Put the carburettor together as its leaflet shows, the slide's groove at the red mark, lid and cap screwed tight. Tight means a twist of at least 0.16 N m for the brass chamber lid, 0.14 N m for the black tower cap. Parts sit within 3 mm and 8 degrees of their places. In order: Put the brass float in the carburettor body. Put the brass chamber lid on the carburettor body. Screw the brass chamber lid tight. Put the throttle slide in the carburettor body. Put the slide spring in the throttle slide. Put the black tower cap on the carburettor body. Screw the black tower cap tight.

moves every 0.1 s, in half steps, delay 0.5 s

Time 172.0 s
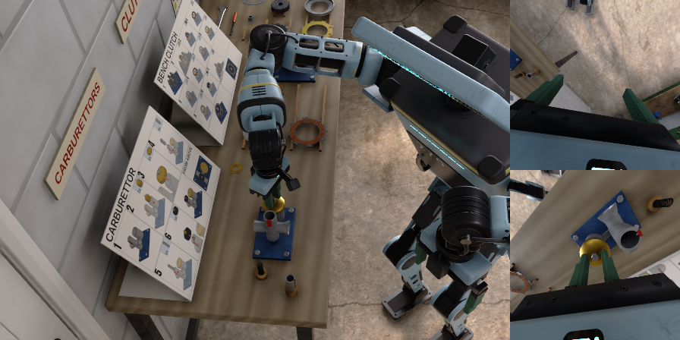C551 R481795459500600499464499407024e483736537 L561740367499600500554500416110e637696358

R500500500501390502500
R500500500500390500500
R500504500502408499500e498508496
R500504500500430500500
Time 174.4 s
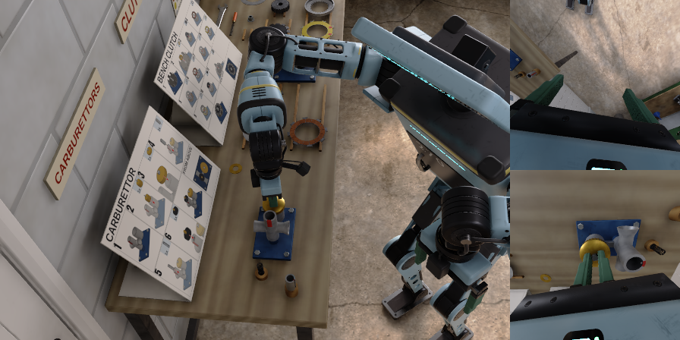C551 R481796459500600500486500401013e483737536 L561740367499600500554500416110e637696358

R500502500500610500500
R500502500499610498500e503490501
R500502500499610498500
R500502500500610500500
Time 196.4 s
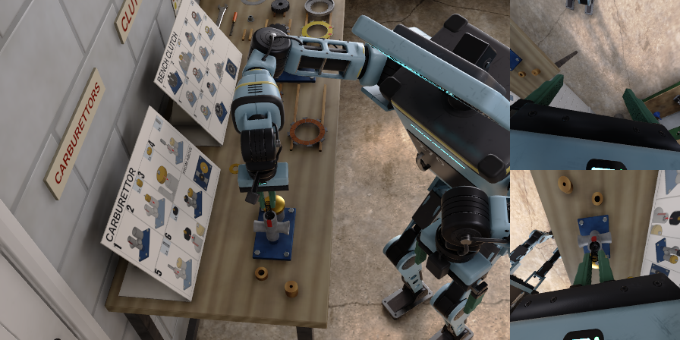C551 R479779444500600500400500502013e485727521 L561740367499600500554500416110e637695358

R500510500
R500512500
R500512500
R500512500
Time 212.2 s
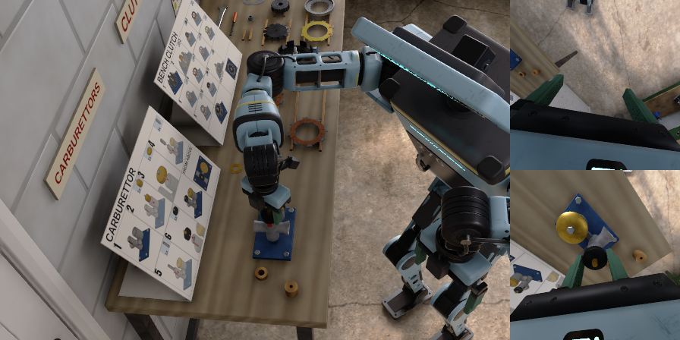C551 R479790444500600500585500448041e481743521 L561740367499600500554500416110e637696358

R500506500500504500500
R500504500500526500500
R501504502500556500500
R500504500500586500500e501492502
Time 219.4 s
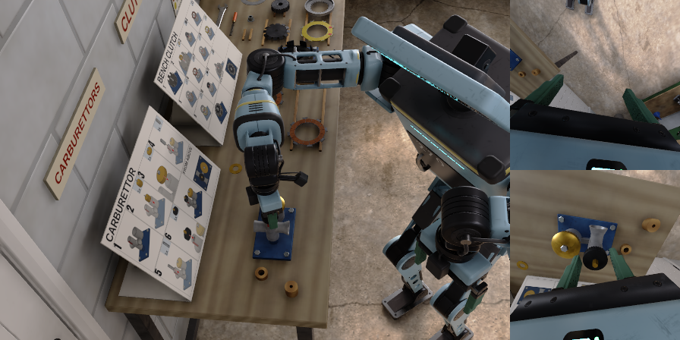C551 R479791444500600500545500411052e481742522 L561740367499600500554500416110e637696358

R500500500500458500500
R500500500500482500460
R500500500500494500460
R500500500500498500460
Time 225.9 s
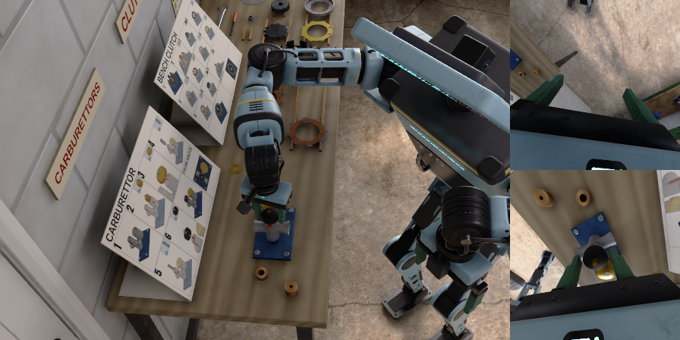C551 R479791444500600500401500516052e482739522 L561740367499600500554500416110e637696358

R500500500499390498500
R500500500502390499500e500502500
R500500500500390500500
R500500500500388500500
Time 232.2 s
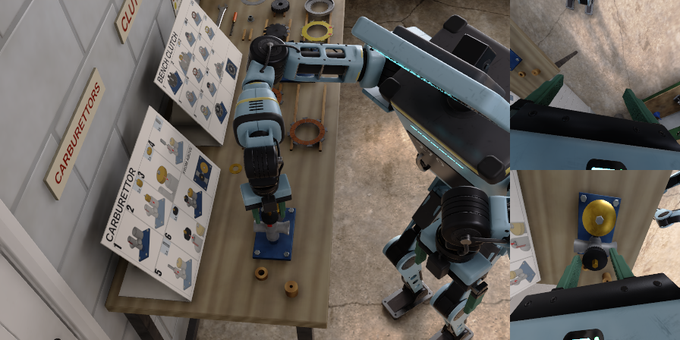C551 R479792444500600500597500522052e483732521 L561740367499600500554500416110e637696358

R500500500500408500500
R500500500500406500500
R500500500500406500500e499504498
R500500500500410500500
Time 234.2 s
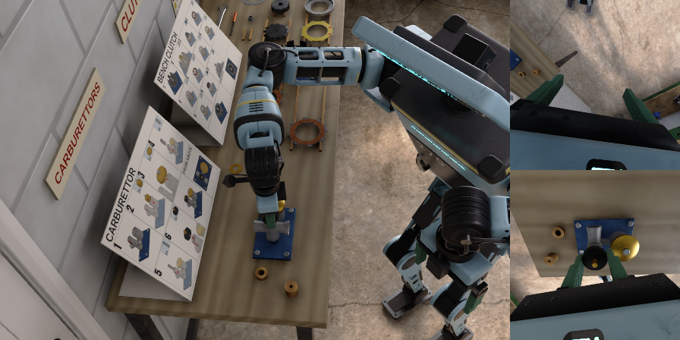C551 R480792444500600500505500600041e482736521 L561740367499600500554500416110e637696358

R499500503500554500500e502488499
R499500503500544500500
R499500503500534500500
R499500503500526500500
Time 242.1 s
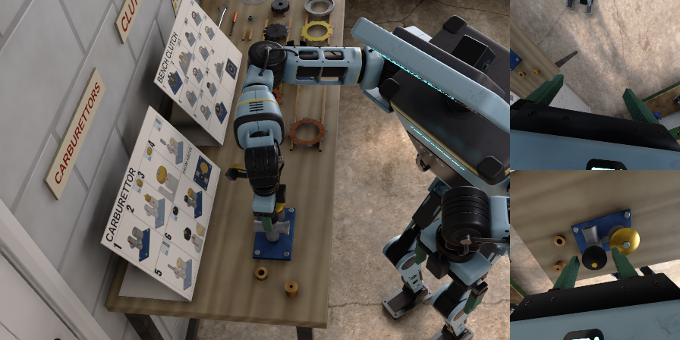C551 R479792444500600500516500599060e482736522 L561740367499600500554500416110e637696358

R499426498
R500442500
R500460500
R498480501
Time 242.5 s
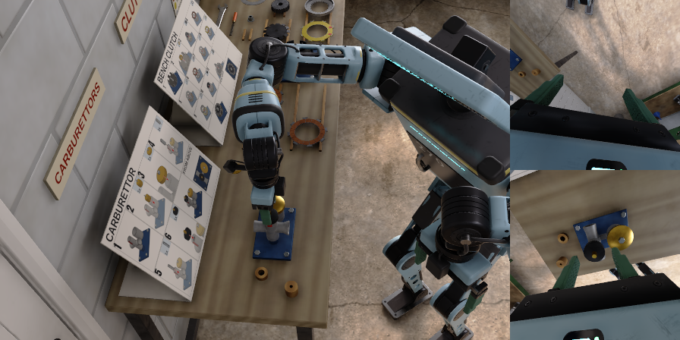C551 R479780444500600500516500599060e483732522 L561740367499600500554500416110e637696358

hold
hold
hold
hold
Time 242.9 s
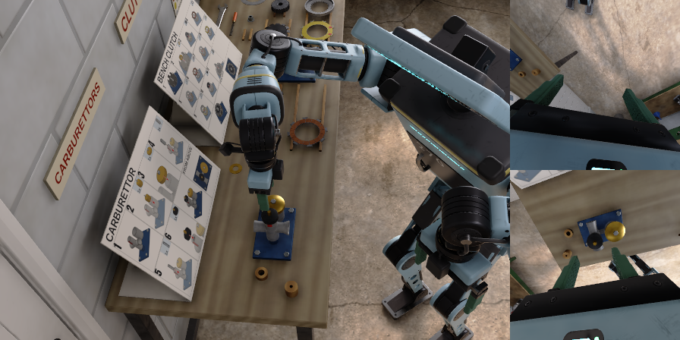C551 R480768444500600500516500599060e485726520 L561740367499600500554500416110e637696358

hold
hold
hold
hold
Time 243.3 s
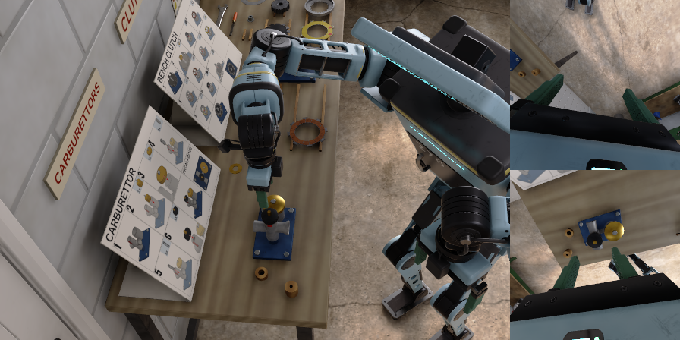C551 R479767444500600500516500599060e485726520 L561740367499600500554500416110e637696358

hold
hold
hold
hold
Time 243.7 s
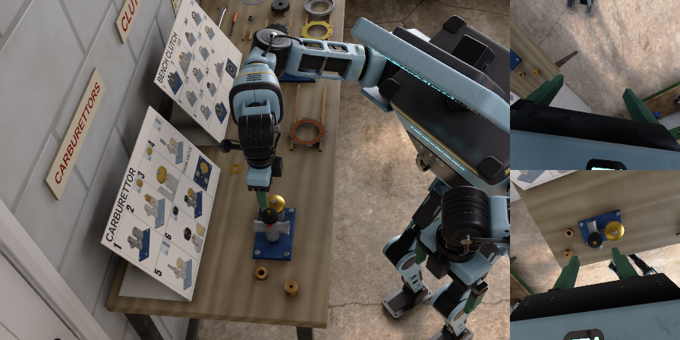C551 R479767444500600500516500599060e485726520 L561740367499600500554500416110e637696358

done
